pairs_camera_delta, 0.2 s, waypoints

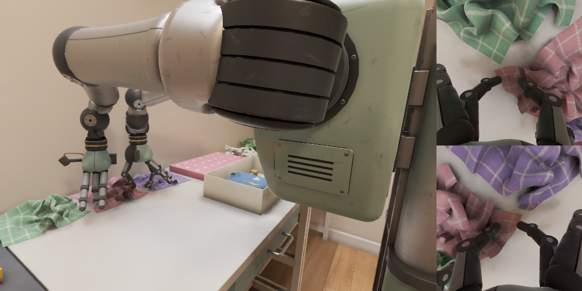R -277 136 863, -2 98 21, 98 -3 21, 27, tips 0 -24 145, 23 103 129, 0 21 146, -23 102 129. L -363 155 739, -4 98 17, -29 -18 94, 27, tips 0 24 144, 23 -103 129, 0 -21 146, -23 -102 129. Base. Camera 352, 5 -98 -19

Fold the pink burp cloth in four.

R: position x=-3 y=+6 z=+2 grip=+1 thumb thumb_x=+0 thumb_y=+0 thumb_z=+0 index index_x=+0 index_y=-1 index_z=+0 middle middle_x=+0 middle_y=+0 middle_z=+0 ring ring_x=+0 ring_y=+1 ring_z=+0 | L: position x=-1 y=+6 z=+2 rotation rx=-0.1 ry=+0.0 rz=+0.1 grip=-5 thumb thumb_x=+0 thumb_y=-3 thumb_z=-1 index index_x=+0 index_y=+1 index_z=+0 middle middle_x=+0 middle_y=+4 middle_z=-1 ring ring_x=+0 ring_y=+1 ring_z=+1 | base forward=+0 left=+0 turn_left=+0.0
